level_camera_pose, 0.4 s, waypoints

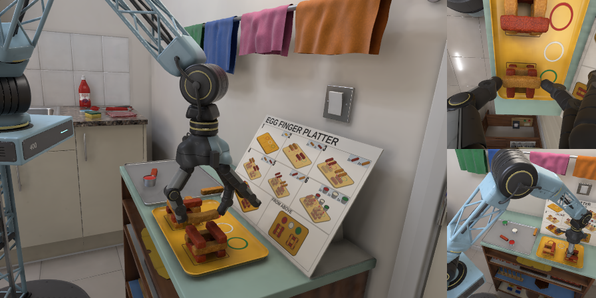R -31 321 639, 1 100 0, 90 -1 44, 73, tips 0 -49 176, 30 120 161, 0 48 179, -30 123 159. Camera 1277, 1 27 96, 100 -5 0
R492580410501600500590499544073t500500500i500500500m500500500r500500500

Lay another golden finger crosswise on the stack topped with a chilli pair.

R492584410502600500590499544078t500496500i500504496m500503500r500502498
